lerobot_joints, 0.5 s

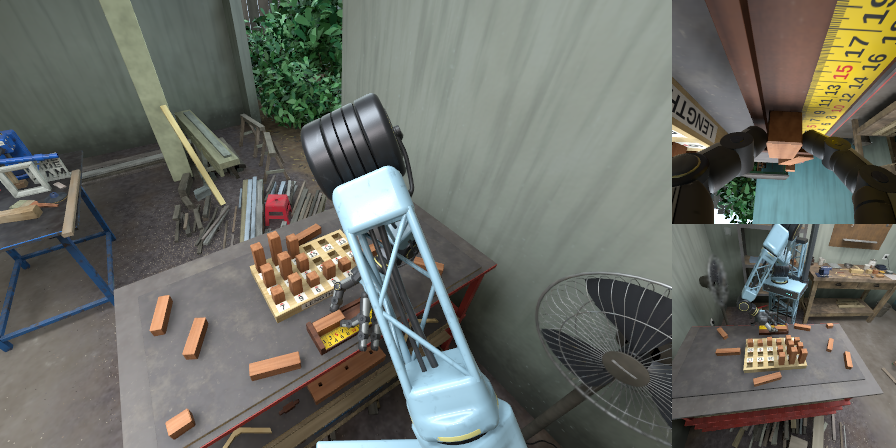R joints -31 45 -37 121 64 76 98, 512 178 60, -35 61 -71, -87 -50 -1, 30, tips 0 -28 176, 30 124 157, 0 26 178, -30 125 157. Torso joints 492. Base. Camera 25 202 822, 76 -1 -65, -2 -100 0
{"j1.pos": -31.0, "j2.pos": 44.5, "j3.pos": -36.6, "j4.pos": 120.8, "j5.pos": 63.6, "j6.pos": 75.8, "j7.pos": 98.1, "grip.pos": 20, "thumb_x.pos": 0.0, "thumb_y.pos": -27.6, "thumb_z.pos": 176.2, "index_x.pos": 30.3, "index_y.pos": 124.3, "index_z.pos": 157.2, "middle_x.pos": 0.0, "middle_y.pos": 25.9, "middle_z.pos": 178.5, "ring_x.pos": -30.3, "ring_y.pos": 124.6, "ring_z.pos": 157.1, "t1.pos": 492.2, "forward.pos": 0.0, "left.pos": 0.0, "turn_left.pos": 0.0}

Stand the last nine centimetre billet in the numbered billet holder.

{"j1.pos": -31.0, "j2.pos": 44.4, "j3.pos": -36.6, "j4.pos": 120.8, "j5.pos": 63.6, "j6.pos": 76.0, "j7.pos": 98.2, "grip.pos": 7, "thumb_x.pos": 0.0, "thumb_y.pos": -1.2, "thumb_z.pos": 165.1, "index_x.pos": 30.3, "index_y.pos": 113.7, "index_z.pos": 165.4, "middle_x.pos": 0.0, "middle_y.pos": -12.9, "middle_z.pos": 159.7, "ring_x.pos": -30.3, "ring_y.pos": 115.0, "ring_z.pos": 164.6, "t1.pos": 492.3, "forward.pos": 0.0, "left.pos": 0.0, "turn_left.pos": 0.0}
